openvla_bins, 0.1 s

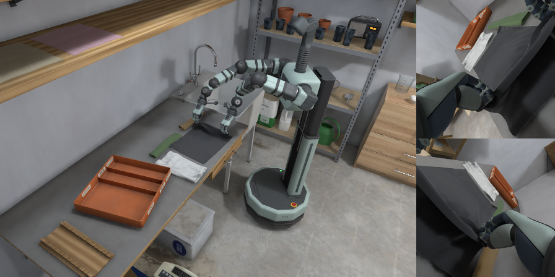R -65 -115 1935, -7 81 58, -54 46 -71, 0, tips 13 41 101, 18 49 105, 3 48 104, -11 43 102. L 105 -48 1856, -1 78 62, 62 -48 62, 0, tips 14 -39 101, 18 -49 106, 4 -46 104, -10 -42 102. Base. Camera 2039, 3 -78 -62

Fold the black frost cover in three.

129 127 129 128 128 128 0 128 128 128 128 128 128 128 128 128 128 128 128 129 127 128 128 128 128 0 128 128 128 128 128 128 128 128 128 128 128 128 128 128 128
